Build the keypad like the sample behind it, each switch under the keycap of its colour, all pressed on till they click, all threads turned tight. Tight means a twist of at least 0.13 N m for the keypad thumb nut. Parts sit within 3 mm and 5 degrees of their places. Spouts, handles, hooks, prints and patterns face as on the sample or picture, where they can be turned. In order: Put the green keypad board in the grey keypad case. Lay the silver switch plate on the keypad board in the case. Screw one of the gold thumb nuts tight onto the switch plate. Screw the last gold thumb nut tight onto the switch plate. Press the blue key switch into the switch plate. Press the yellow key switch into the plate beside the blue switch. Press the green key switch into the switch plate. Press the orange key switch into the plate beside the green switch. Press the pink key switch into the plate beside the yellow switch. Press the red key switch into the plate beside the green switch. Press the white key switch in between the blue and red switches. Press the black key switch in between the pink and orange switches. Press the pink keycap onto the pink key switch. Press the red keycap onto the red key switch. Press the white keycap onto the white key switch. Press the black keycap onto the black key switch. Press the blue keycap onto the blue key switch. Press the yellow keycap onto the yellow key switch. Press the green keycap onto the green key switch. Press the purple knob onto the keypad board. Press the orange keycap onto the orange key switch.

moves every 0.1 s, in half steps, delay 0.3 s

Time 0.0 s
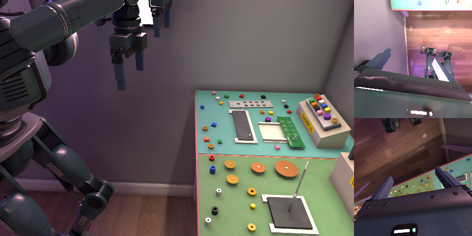C535 R472583413500600499527501596110e431540353 L488581511501600500473500404110e435513460

hold
R500494500 L500494500
R500482500e500482500 L500482500e500482500
R500464500e500464500 L500464500e500464500
R500452500e500454500 L500452500e500456500
R500448500e498454502 L500448500e498456500
R500456500e500458502 L500456500e500458500
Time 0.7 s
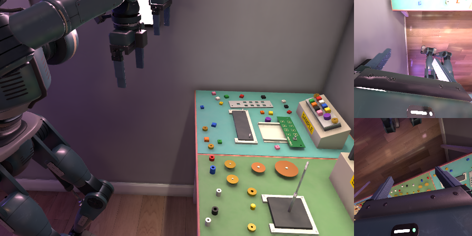C535 R472580413500600499527501596110e431538353 L489578511501600500473500404110e435512460

R500460500e500458500 L500460500e500458500
R500466500e502462498 L500466500e502460500
R500480500e502472498 L500480500e502468500
hold
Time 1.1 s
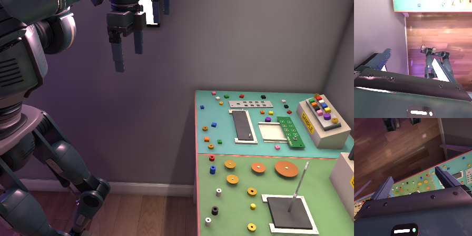C535 R472570413500600499527501596110e430528353 L488568511501600500473500404110e434502460

hold
hold
hold
R498498500500500500460 L498502500500498500460
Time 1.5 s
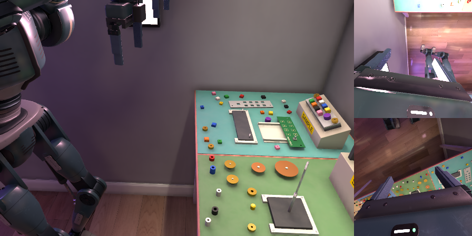C535 R472566413500600499527501596110e431522353 L488564511501600500473500404110e435496460

R500498500500500500460 L492528496500492500460
R500500500500500500462 L486560494500484500460
R500500500 L478584493500480500460e514514484
L474596491500478500460e516516488
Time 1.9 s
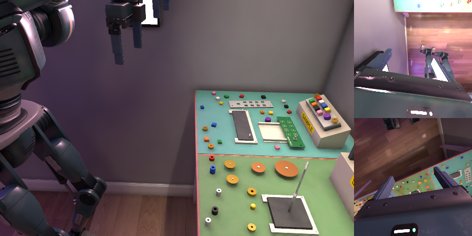C535 R472566413500600499528501596099e431523353 L488565511501600500474500403101e435496460

L470602491500478500460e522520489
L472602491500480500460e528522495
L472602491500480500460e532522501
L470602491500480500500e534524509
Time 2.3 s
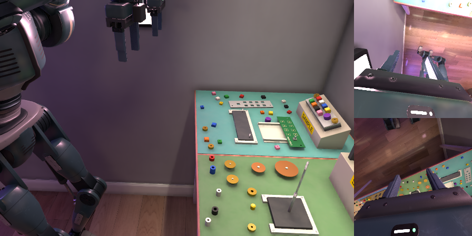C535 R472566413500600499528501596066e431523353 L483584509501600500489500401065e438499457

L468602493500480500500e537526517
L468600493500480500500e541526525
L468600493500480500500e545528535
L468602493500478500500e547534543
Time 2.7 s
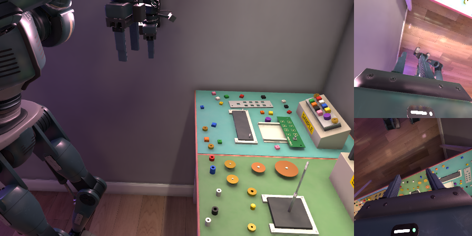C535 R472566413500600499528501596066e431523353 L477607507501600500504500400029e445505457

L466600491500478500500e551550530
L466600491500480500500e554572512
L464600493500480500500e556592494
L464600495500478500500e551612474
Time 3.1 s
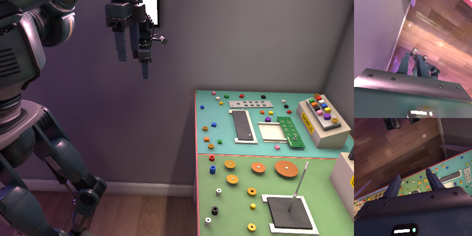C535 R472566413500600499528501596066e431523353 L470629505500600499520499402021e455511465

L464600495500480500500e541630455
L464602493502480498500e526640449
L464598493502478498500e508640448
Re500500500 L460600495500478500500e495642452
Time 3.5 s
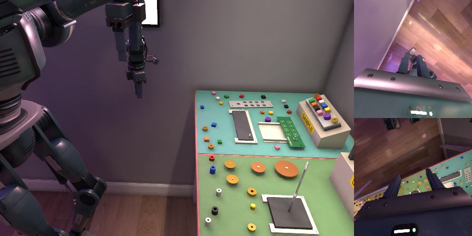C535 R472566413500600499528501596066e431523353 L462652504500600500535500406021e466531464

L460598495500480500500e487626474
L458598495500480498500e480616485
L456596497500480498500e478604497
L452598497500478500500e474598505
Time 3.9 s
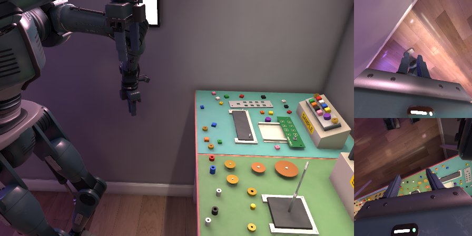C535 R472566413500600499527501596066e431523353 L454674503500600500549500413021e469562453

L452596497500478500500e466594503
L450596497500480500500e454596499
L450592499500480500500e450590501
L448592500500480500500e446584508
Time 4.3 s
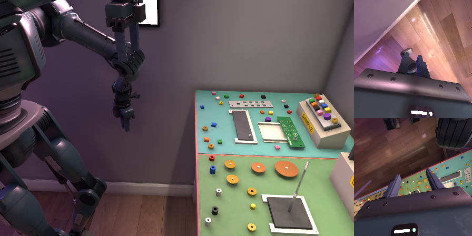C535 R472566413500600499528501596066e431523353 L445695502500600500563500422021e465585452

L446592500500480500500e444578514
L444590502500480500500e443572518
L440588504500478500500e437570522
L438584506502480500500e425568518
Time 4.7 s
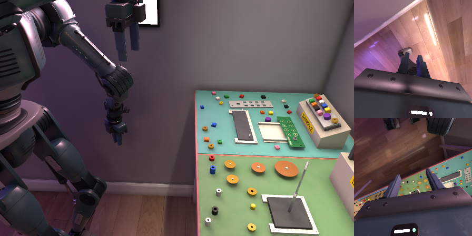C535 R472566413500600499528501596066e431523353 L433716502500600500574500432021e454605453

L436584506502480498500e410566515
L432584506500480498500e403564521
L428578506500480500500e423550544
L424576508500480502500e444540574
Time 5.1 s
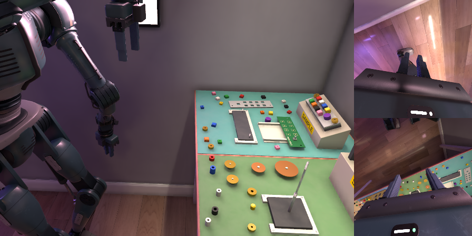C535 R472566413500600499528501596066e431522353 L421736503500600500583500445021e440621458

L426570514500478502500e438534580
L428564516500478502500e418532576
L434552512498480502500e412522571
L448540510498482500500e418514564
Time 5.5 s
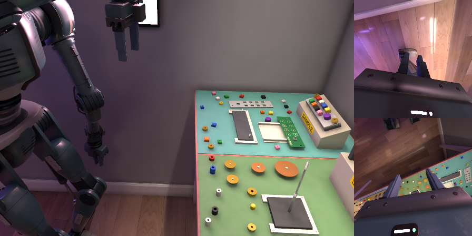C535 R472566413500600499527501596066e431523353 L405753504499600500591501459021e422633468

L474520503500490498500e451504539
L492506498500496500500e484500512
hold
hold
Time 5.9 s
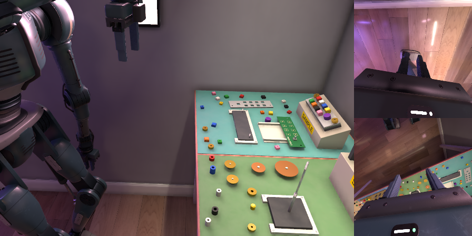C535 R472566413500600499528501596066e431523353 L391764507498600499596502472021e404638484

hold
R502502498500504500500
R508508490502510500500
R515518480504520500500e503518480 L500500500
R521530467504532500500e507530470
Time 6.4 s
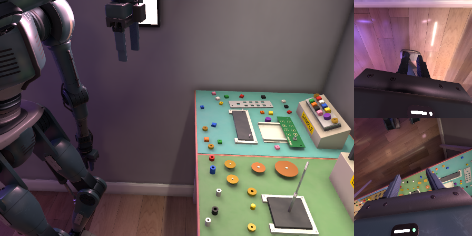C535 R472566413500600499528501596066e431523353 L391764507498600499596502473021e402638485

R525540457504544500500e507538462
R528550447506554500500e503544452
R528562437506562500500e500554446
R528572429506570502500e496560442
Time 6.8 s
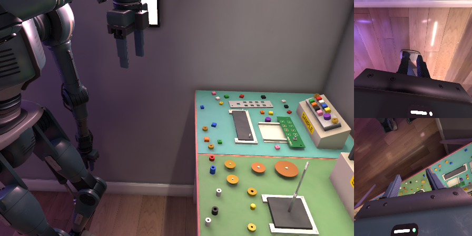C535 R475570409500600501542499591066e431526349 L391764507498600499596502473021e402638485

R524582423504576504500e490566440
R518590419504580504500e484570438
R509596416502582504500e478574439
R501600412500584504500e470570441
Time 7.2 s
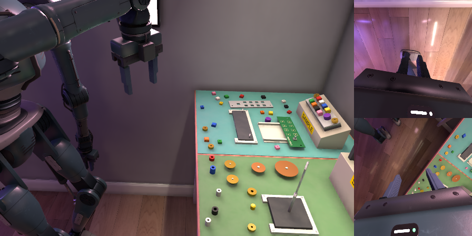C535 R481583396501600505578496562066e431538337 L391764507498600499596502473021e402638485

R491602414500582506500e466570445
R483598416500580506500e460564449
R478594421498576504500e457556453
R472586429496568504500e457552461
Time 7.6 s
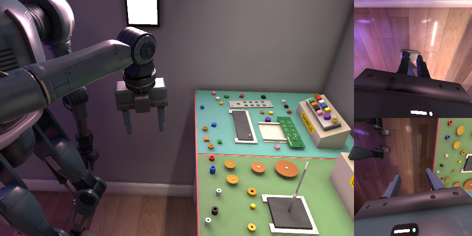C535 R483604378502600506600498506066e427553324 L391764507498600499596502473021e402638485

R468576437496560504500e459544467
R470564445496552504500e465536475
R473552457496542502500e467528479
R479538469496532502500e478520487
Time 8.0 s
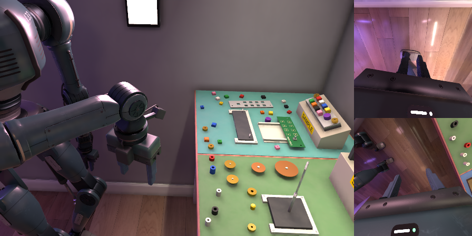C535 R478625360501600504587501451066e418566314 L391764507498600499596502473021e402638485

R483524478498520502500
R492512490498510500500
hold
R500500500
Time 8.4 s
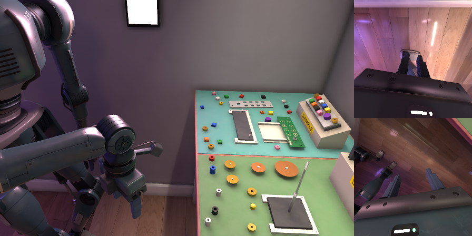C535 R473637351500600501566500425066e410573309 L391764507498600499596502473021e402638485

hold
hold
B501500502
B506501509
B513503519
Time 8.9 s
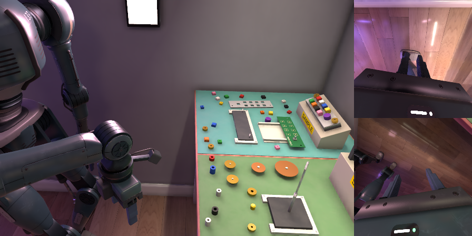C535 R471638349500600500563500422066e409573308 L391764507498600499596502473021e402638485

B520505530
B526506541
B531507551
B537509559
